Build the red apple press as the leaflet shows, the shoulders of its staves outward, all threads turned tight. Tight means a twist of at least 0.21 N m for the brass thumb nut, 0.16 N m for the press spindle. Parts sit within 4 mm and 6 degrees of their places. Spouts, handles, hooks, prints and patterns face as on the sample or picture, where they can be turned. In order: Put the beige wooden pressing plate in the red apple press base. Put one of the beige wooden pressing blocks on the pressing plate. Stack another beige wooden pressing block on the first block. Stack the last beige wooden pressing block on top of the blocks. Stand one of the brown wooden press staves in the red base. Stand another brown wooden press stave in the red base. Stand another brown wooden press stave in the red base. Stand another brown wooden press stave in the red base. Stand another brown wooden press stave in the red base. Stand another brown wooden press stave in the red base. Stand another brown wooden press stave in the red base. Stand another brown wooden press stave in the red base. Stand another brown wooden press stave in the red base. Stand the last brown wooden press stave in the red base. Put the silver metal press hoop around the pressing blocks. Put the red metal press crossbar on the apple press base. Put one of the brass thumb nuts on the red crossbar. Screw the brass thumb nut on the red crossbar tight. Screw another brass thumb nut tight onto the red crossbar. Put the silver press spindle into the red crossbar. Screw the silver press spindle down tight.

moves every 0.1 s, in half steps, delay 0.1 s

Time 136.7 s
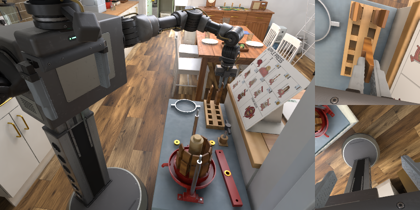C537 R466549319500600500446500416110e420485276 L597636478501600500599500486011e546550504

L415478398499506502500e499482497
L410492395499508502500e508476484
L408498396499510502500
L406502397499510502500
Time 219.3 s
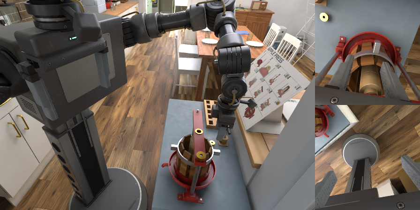C537 R467549319500600500446500416110e420485277 L562627373500600500491500400046e558529427

L525550539500394500500
L523550540500396500500
L522552542500396500500
L522552542500396500500
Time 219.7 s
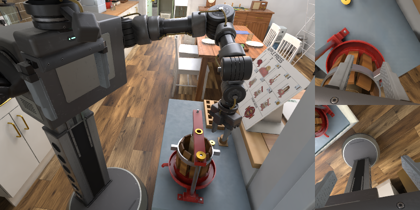C537 R466549319500600500446500416110e420485277 L567637381500600500559500419046e561539435

L522552542500394500500e510546538
L523554545500394500500e507544536
L522554546500396500500
L519554550500396500500
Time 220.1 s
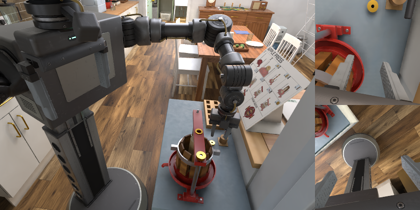C537 R467549319500600500446500416110e420485276 L571647389500600500598500478046e563549442

L519556554500396500500
L519560557500396500500
L516564562500398500500e496548548
L512568564500398500500e493546553
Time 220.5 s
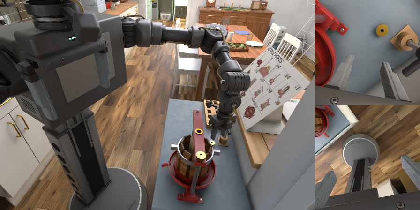C537 R467549319500600500446500416110e420485276 L575659400500600500588500547046e563559451

L510572560500408500500
L506572548500426500500
L502562528500452500500
L499548512498476499500
